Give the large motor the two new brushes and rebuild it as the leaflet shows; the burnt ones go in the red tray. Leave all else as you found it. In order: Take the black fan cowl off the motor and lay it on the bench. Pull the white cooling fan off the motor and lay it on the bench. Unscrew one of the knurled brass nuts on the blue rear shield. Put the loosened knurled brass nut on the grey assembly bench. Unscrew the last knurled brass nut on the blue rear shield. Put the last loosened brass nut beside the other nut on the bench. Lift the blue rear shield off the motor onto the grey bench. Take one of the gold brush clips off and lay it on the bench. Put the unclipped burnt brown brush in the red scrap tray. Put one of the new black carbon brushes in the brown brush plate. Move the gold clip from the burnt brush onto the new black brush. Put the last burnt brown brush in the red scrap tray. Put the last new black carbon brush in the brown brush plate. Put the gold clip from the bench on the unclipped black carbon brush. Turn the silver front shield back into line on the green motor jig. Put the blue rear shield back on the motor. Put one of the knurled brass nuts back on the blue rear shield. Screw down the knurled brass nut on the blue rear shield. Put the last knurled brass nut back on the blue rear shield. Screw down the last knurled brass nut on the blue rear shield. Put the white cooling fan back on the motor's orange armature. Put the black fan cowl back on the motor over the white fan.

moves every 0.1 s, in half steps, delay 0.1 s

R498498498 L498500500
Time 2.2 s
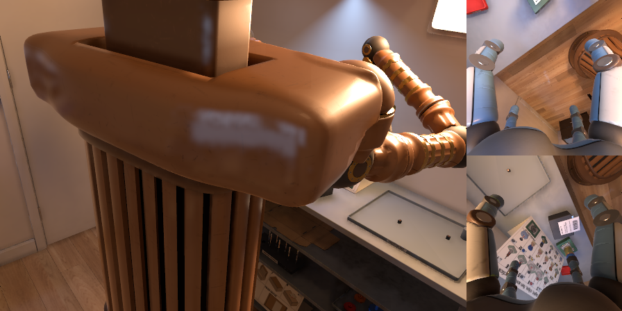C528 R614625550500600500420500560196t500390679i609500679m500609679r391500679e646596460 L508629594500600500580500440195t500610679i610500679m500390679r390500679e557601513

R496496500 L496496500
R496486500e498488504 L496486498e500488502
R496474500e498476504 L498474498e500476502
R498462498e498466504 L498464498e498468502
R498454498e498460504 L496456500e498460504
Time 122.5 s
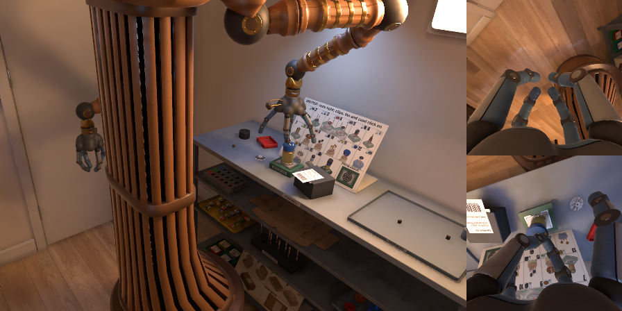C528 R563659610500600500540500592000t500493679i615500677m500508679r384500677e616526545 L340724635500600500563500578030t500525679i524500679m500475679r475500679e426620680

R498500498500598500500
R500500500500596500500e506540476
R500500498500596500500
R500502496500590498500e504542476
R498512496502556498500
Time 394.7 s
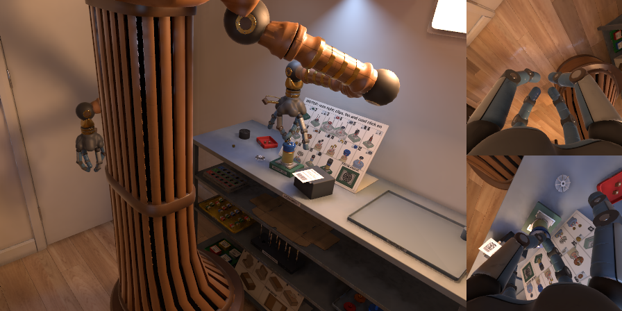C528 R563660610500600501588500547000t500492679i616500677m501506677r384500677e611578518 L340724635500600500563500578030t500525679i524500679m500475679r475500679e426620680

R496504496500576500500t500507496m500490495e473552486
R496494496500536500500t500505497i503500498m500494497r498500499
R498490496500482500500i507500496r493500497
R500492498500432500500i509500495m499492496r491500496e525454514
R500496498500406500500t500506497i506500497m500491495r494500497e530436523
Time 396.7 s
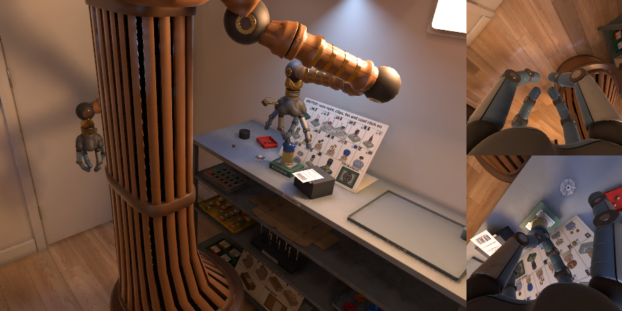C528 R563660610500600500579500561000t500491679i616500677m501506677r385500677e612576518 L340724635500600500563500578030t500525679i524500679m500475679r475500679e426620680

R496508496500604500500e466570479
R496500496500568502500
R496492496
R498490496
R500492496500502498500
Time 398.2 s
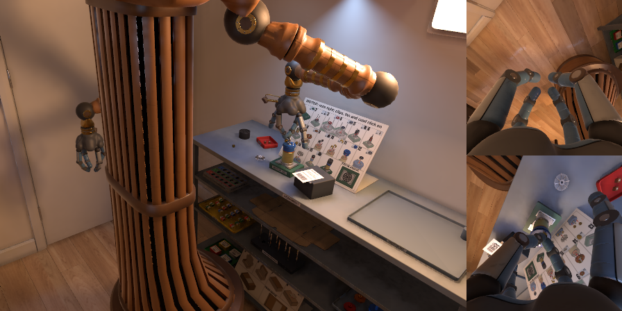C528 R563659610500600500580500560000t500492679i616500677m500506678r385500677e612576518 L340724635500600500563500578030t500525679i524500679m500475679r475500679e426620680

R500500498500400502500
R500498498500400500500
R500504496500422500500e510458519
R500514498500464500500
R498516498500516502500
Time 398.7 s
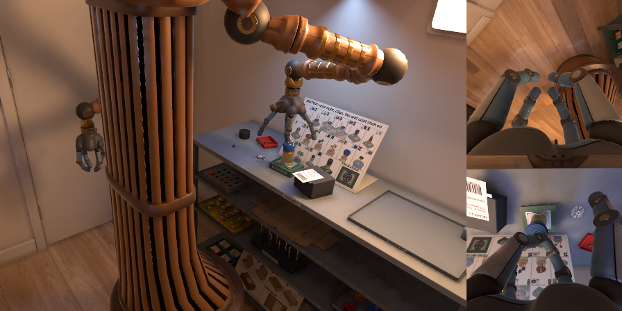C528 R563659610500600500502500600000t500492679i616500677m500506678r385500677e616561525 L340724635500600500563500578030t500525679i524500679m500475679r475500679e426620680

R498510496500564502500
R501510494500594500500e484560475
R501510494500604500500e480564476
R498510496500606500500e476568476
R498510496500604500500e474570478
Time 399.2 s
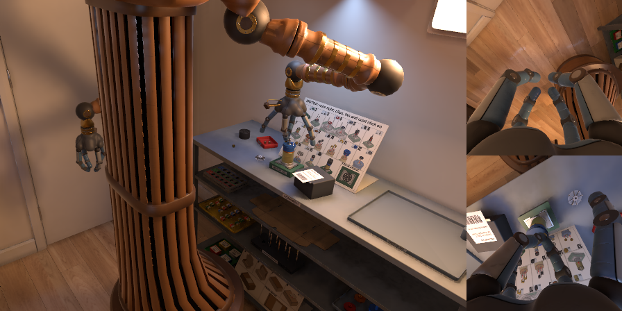C528 R563660610500600500555500583000t500491679i616500677m500505677r385500677e613571520 L340724635500600500563500578030t500525679i524500679m500475679r475500679e426620680

R498510496498604500500e469572481
R498510496498606500500e465574481
R498506496500596500500e465564481
R496496496500556500500
R498490496500506500500
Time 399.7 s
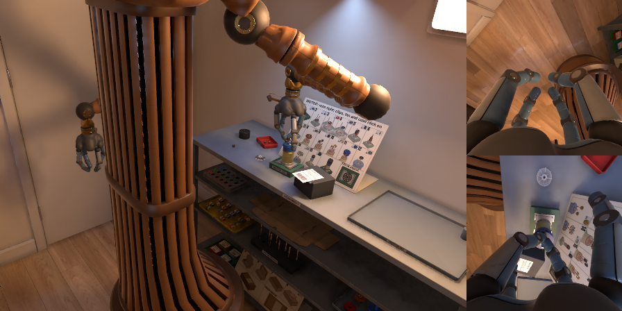C528 R563660610500600500600500503000t500491679i616500677m500505677r385500677e606589514 L340724635500600500563500578030t500525679i524500679m500475679r475500679e426620680

R498490498500452500500
R500494498500414500500e533440515
R500498498500400500500
R500498498500398500500e528434520
R500498496500398502500
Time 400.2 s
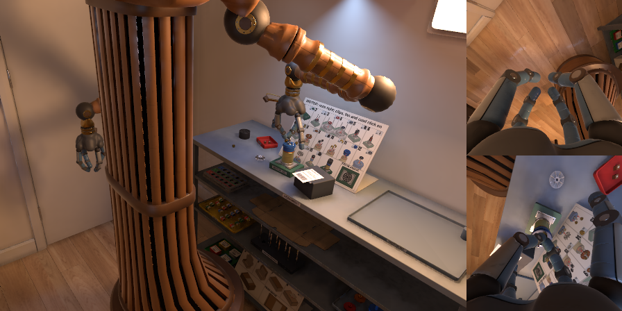C528 R563659610500600500588500548000t500491679i616500677m500506678r385500677e610580517 L340724635500600500563500578030t500525679i524500679m500475679r475500679e426620680

R500498496500398502500e520440522
R498498496500398500500
R500498498500402500500e516442525
R500508498500434502500
R500516498
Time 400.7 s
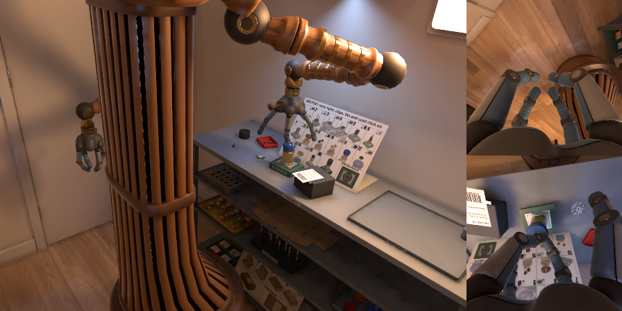C528 R563659609500600500509500600000t500491679i616500677m500506678r385500677e616563524 L340724635500600500563500578030t500525679i524500679m500475679r475500679e426620680

R498514498500532500500
R500510496500578500500
R500510496500600500500e484560475
R499510494500604500500e480562476
R498510496500604500500e476568476
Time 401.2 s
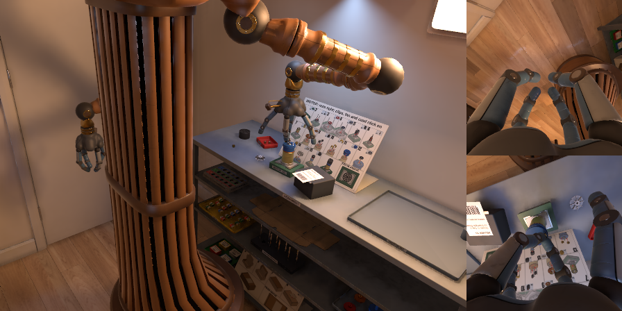C528 R563660610500600500544500590000t500491679i616500677m500505677r385500677e614570521 L340724635500600500563500578030t500525679i524500679m500475679r475500679e426620680

R498510496500604500500e472570478
R498510496500606500500e468572479
R498510496500608500500e462576479
R498504496500584502500e469558485
R498494496500542500500
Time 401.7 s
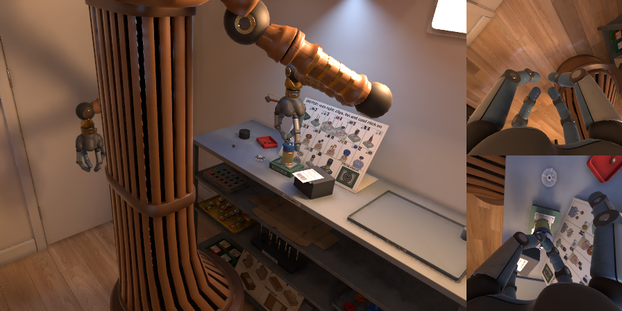C528 R563660610500600501599500513000t500491679i616500677m500505677r385500677e606588515 L340724635500600500563500578030t500525679i524500679m500475679r475500679e426620680

R498488496498488500500
R498490498500434500500
R500496498500404500500e533434519
R498498496500396500500
R500498498500398500500
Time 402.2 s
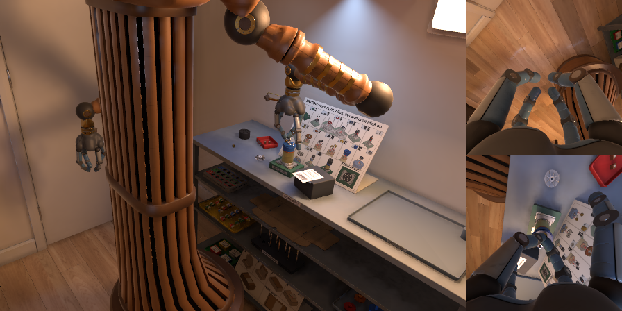C528 R563659610500600500593500538000t500491679i616500677m500506678r385500677e609583516 L340724635500600500563500578030t500525679i524500679m500475679r475500679e426620680

R500500498500398502500e524438522
R500498498500398502500
R500498496500400500500e518440524
R500502498500412500500
R500512498500450502500
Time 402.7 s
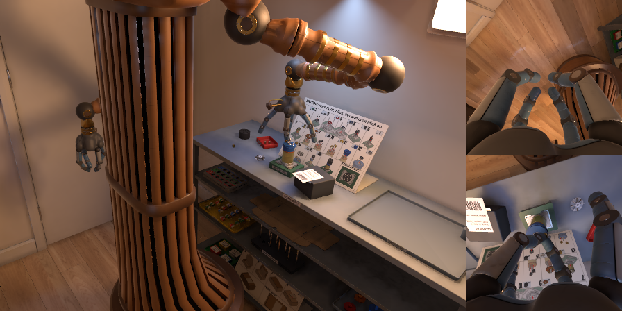C528 R563659610500600500520500598000t500491679i616500677m500506678r385500677e615566523 L340724635500600500563500578030t500525679i524500679m500475679r475500679e426620680

R500516496500498502500
R498510496500552500500
R499510494500590500500e484554479
R499510494500602500500e480562476
R499510494500604500500e476566478
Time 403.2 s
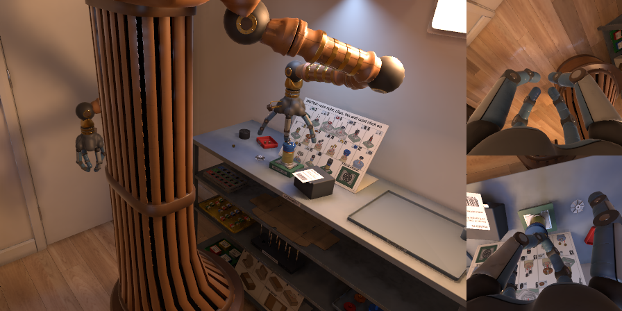C528 R563660610500600500533500594000t500491679i616500677m500505677r385500677e614569521 L340724635500600500563500578030t500525679i524500679m500475679r475500679e426620680

R499510494500604500500e472570480
R498510496500604500500e470570479
R496510496500606502500e464574481
R496508496500604502500e461572483
R496500496498568500500
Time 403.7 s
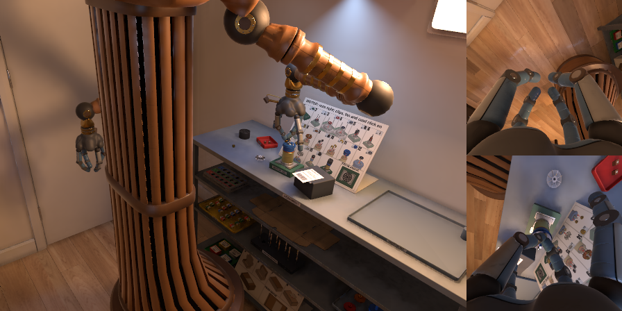C528 R563660610500600501597500525000t500491679i616500677m500505677r385500677e607586515 L340724635500600500563500578030t500525679i524500679m500475679r475500679e426620680

R496490496498526500500
R498490498
hold
R500496496
hold
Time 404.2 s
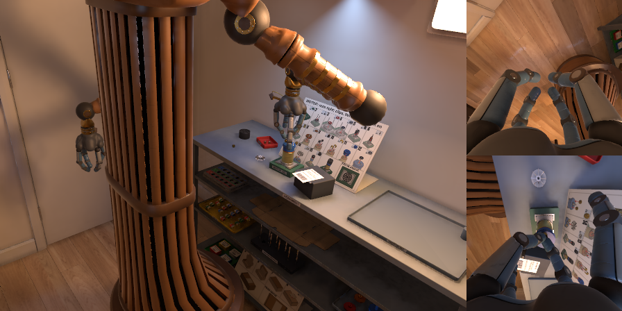C528 R563659610500600500600500495000t500491679i616500677m500506678r385500677e604592514 L340724635500600500563500578030t500525679i524500679m500475679r475500679e426620680

hold
R500500498
R500500498500480500500
R500500498502438500500
R500500498502406500500e533438515
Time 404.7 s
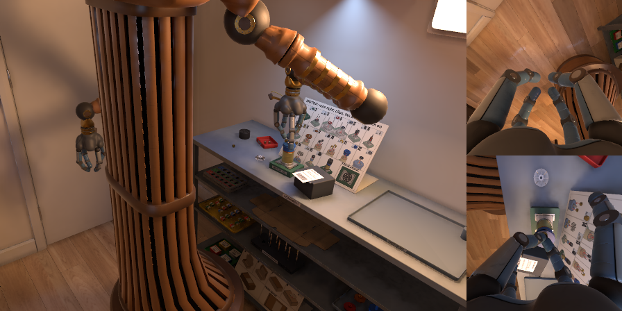C528 R563659610500600500600500508000t500491679i616500677m500506678r385500677e605591514 L340724635500600500563500578030t500525679i524500679m500475679r475500679e426620680

R500498498500396500500
R498498498500398500500e528434522
R498498498500398502500
R500498496500398502500
R500498496500400500500e520438524
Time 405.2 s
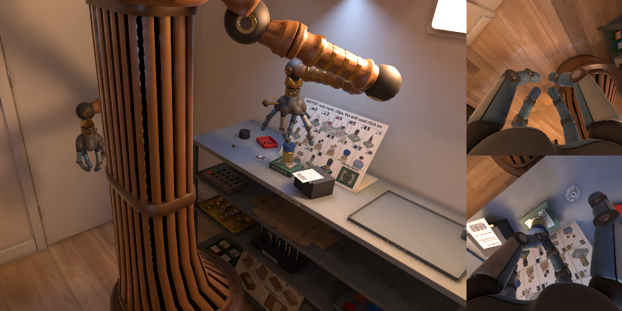C528 R563659610500600500549500587000t500491679i616500677m500506678r385500677e613574519 L340724635500600500563500578030t500525679i524500679m500475679r475500679e426619680

R500500498500410500500
R498510498500446502500
R500518498500492502500
R500512496500546500500
R501508494500586500500e484554479
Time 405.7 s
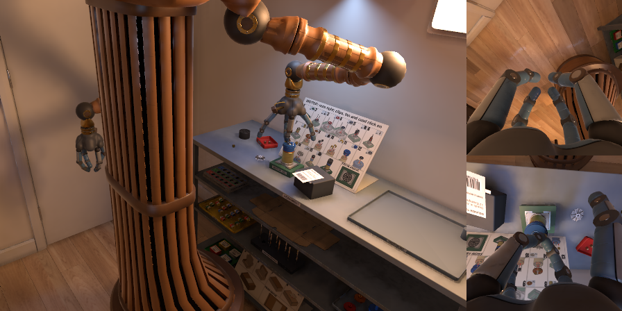C528 R563660610500600500505500600000t500491679i616500677m500505677r385500677e615564524 L340724635500600500563500578030t500525679i524500679m500475679r475500679e426620680

R501510494500602500500e480562476
R500510496500604500500e476566478
R499508494500604500500e472570478
R499508494500606500500e468572479
R498510496498606500500e464574481
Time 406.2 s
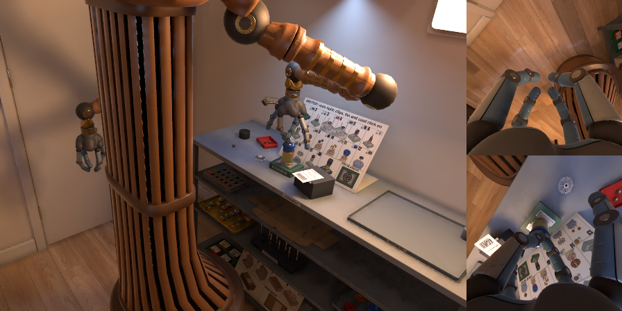C528 R563660610500600501584500554000t500491679i616500677m501505677r385500677e610580517 L340724635500600500563500578030t500525679i524500679m500475679r475500679e426620680

R498508496498604500500e461572485
R496500496500572500500e473548490
R496490496
R500488496500470500500
R500492496500420500500e531444517
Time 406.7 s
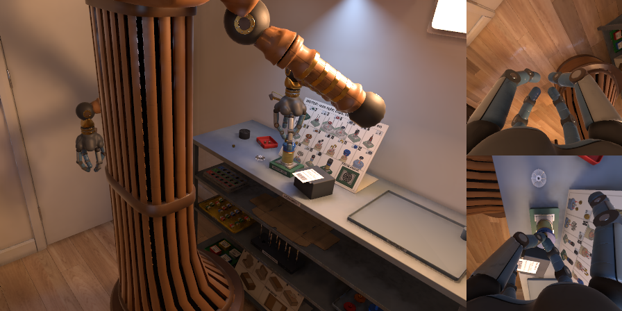C528 R563659610500600500600500499000t500491679i616500677m500505677r385500677e603593513 L340724635500600500563500578030t500525679i524500679m500475679r475500679e426620680

R500498498500400500500e536430521
R500498498500398500500
R500498498500398500500e526438522
R500498498500398502500
R500498498500398502500e522438522
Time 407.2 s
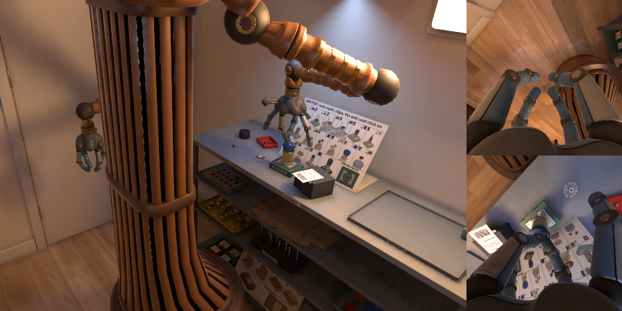C528 R563659610500600500559500581000t500491679i616500677m500505677r385500677e612576518 L340724635500600500563500578030t500525679i524500679m500475679r475500679e426620680

R498498496500400500500
R500504498500422500500
R500516498500464502500
R500516498500516502500e496514496
R499510494500566500500e489538485
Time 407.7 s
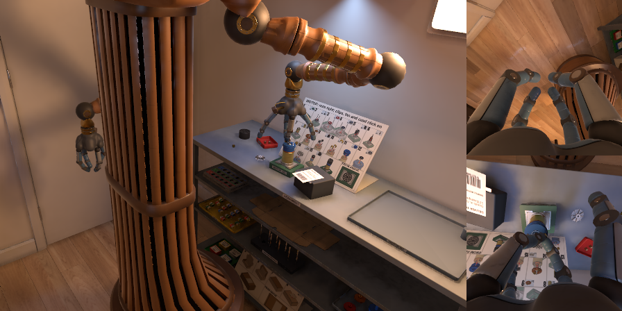C528 R563660610500600500500500600000t500491679i616500677m500505677r385500677e615565523 L340724635500600500563500578030t500525679i524500679m500475679r475500679e426620680

R499508494500594500500e482560476
R499508494500604500500e476570474
R499510494500604500500e472570478
R499510494500604500500e470570479
R498508496498606500500e465572481
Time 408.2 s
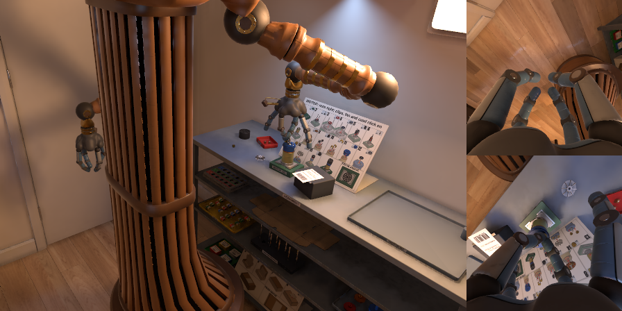C528 R563660610500600501577500564000t500491679i616500677m501505677r384500677e611578518 L340724635500600500563500578030t500525679i524500679m500475679r475500679e426620680

R498510496498608500500e462574481
R496506496500594500500e463564485
R496496496500554500500
R498490496500504500500
R498490498500448500500
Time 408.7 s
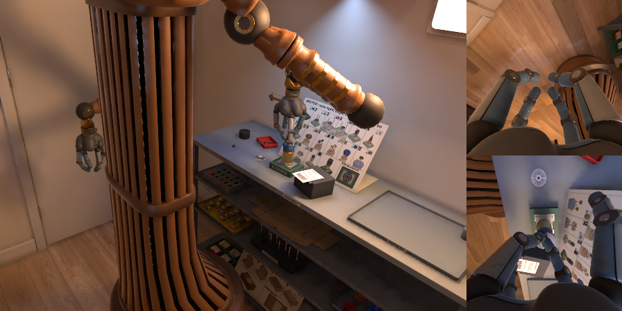C528 R563660610500600500600500497000t500491679i616500677m500505677r385500677e603594513 L340724635500600500563500578030t500525679i524500679m500475679r475500679e426620680

R498494498500410500500e535438517
R500498496500398500500
R502498498500398500500e533432519
R500498498500398502500
R500498496500398502500
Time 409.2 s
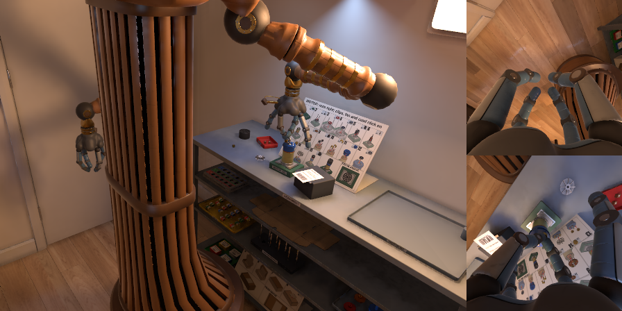C528 R563659610501600500568500573000t500491679i616500677m500505677r385500677e610579518 L340724635500600500563500578030t500525679i524500679m500475679r475500679e426619680

R500498498500400500500e522438524
R500500498500404500500
R500508498500438502500
R500516496500484502500
R500512496500536500500
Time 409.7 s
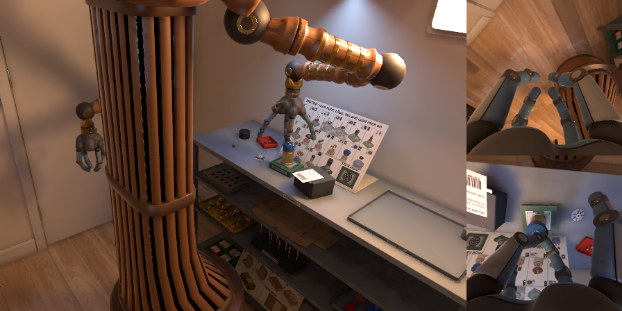C528 R563660610500600500499500600000t500491679i616500677m500505677r385500677e615565523 L340724635500600500563500578030t500525679i524500679m500475679r475500679e426620680

R500508496500580500500e485548483
R498508496500600500500e480562478
R498508496500604500500e474570476
R498508496500606500500e472570476
R498508496500604500500e468570479
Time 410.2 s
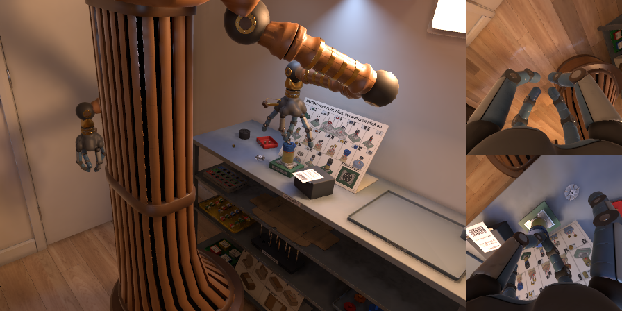C528 R563660610500600500569500572000t500491679i616500677m501505677r385500677e611577518 L340724635500600500563500578030t500525679i524500679m500475679r475500679e426620680

R499508494500606500500e464572481
R498508496500608500500e459574482
R498502496498580500500e467556489
R498492496498536500500
R498488496500510500500
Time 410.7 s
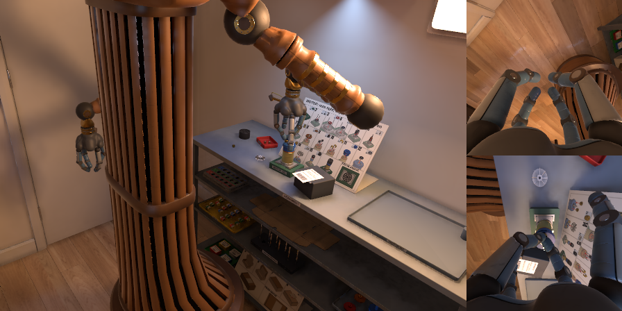C528 R563660610500600500600500496000t500491679i616500677m501505677r385500677e602594513 L340724635500600500563500578030t500525679i524500679m500475679r475500679e426620680

hold
hold
hold
R500498498500454500500e521466510
R500498498500408500500
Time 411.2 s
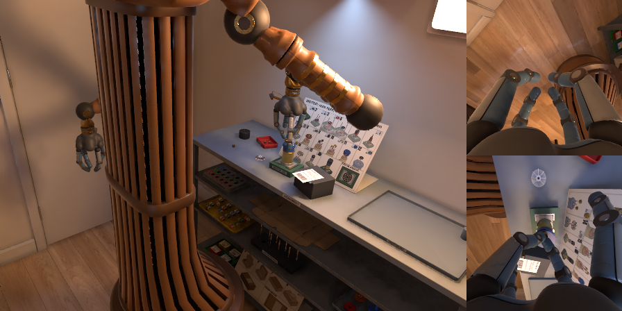C528 R563659609500600500600500499000t500491679i616500677m501505677r385500677e602595513 L340724635500600500563500578030t500525679i524500679m500475679r475500679e426620680

R500500498500396500500e538430519
R500500498500398500500
R500498498500398502500e528434520
R500498498500398502500
R500498498500400500500e522440522
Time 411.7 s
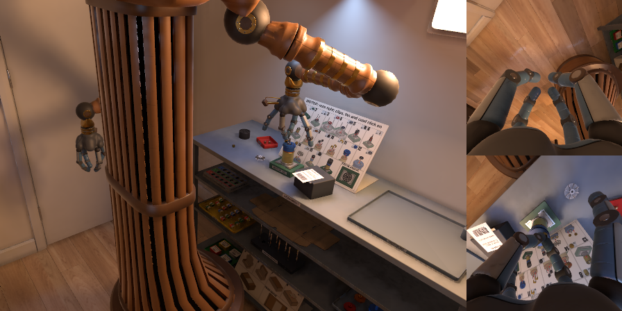C528 R563659610500600500556500583000t500491679i616500677m501505677r384500677e611577518 L340724635500600500563500578030t500525679i524500679m500475679r475500679e426620680

R498498496500400500500
R500506498500430502500
R498516498500474502500
R500514496500526500500e495520494
R499508494500572500500e487542483
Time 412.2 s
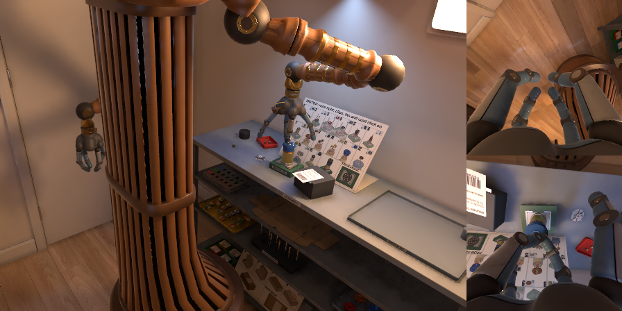C528 R563660610500600500501500600000t500491679i616500677m500505677r385500677e615567523 L340724635500600500563500578030t500525679i524500679m500475679r475500679e426620680

R499508494500598500500e480562474
R498508496500604500500e474572474
R498508496500604500500e472570476
R498508496500604500500e468570479
R498508496500606500500e464572479
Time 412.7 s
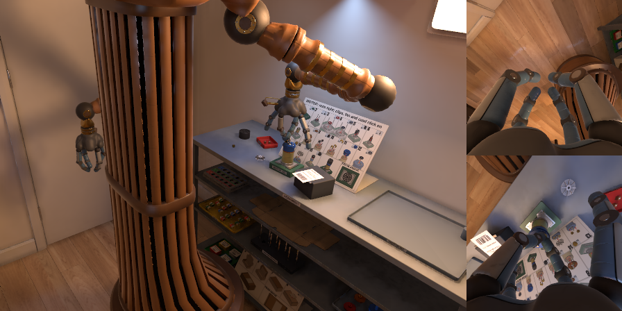C528 R563660610500600500579500561000t500491679i616500677m501505677r385500677e610581517 L340724635500600500563500578030t500525679i524500679m500475679r475500679e426620680

R498508496500608500500e459574482
R498504496500588500500e465560487
R498494496500546500500
R498488496500494500500
R500490498500438500500
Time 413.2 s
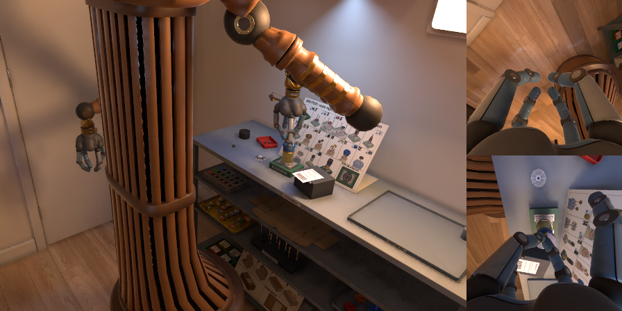C528 R563660610500600501600500497000t500491679i616500677m501505677r385500677e602596513 L340724635500600500563500578030t500525679i524500679m500475679r475500679e426620680

R500496498500406500500e538432519
R498498498500398500500
R500498496500398500500
R500498496500398500500e528434520
R500498498500398502500
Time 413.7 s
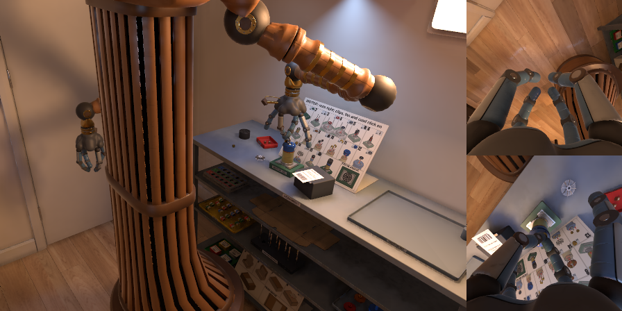C528 R563659610500600500565500576000t500491679i616500677m501505677r385500677e610581517 L340724635500600500563500578030t500525679i524500679m500475679r475500679e426620680

R500498498500398502500
R500502498500408500500e516448521
R500510498500446500500
R498516496500494502500
R498512496500548502500
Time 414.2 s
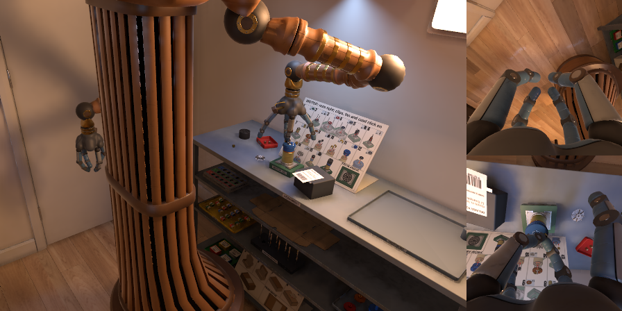C528 R563660610500600500499500600000t500491679i616500677m500505677r385500677e615567523 L340724635500600500563500578030t500525679i524500679m500475679r475500679e426619680

R500508496500586500500e482556480
R498508496500602500500e478564478
R498508496500604500500e474568478
R498508496500606500500e468572477
R498508496500608500500e464574479
